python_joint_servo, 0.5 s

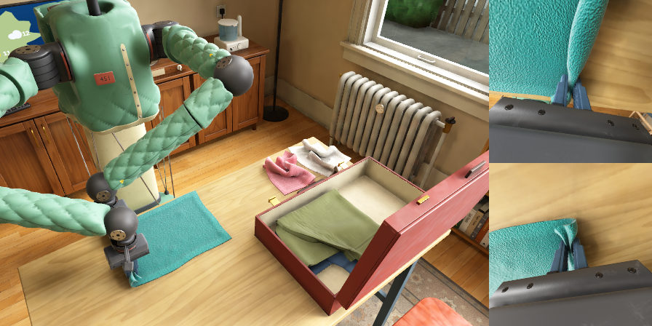R joints 89 46 -110 106 -98 73 -118, 719 -227 21, 0 -6 -100, 0 -100 6, 11. L joints 98 1 -120 105 90 -56 102, 553 -225 20, 0 -5 -100, 0 -100 5, 11. Torso joints 648. Base. Camera 1415 -301 939, -64 44 -63, 56 83 1
right.servo_j([1.552, 0.798, -1.926, 1.850, -1.711, 1.280, -2.055])
right.gripper.move(0.011)
left.servo_j([1.712, 0.016, -2.089, 1.827, 1.577, -0.983, 1.775])
left.gripper.move(0.011)
torso.move(0.648)
base.move(0.000, 0.000, 0.000)

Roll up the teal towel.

right.servo_j([1.600, 0.679, -1.995, 1.834, -1.777, 1.485, -1.942])
right.gripper.move(0.014)
left.servo_j([1.673, 0.150, -2.067, 1.924, 1.416, -0.766, 1.820])
torso.move(0.647)
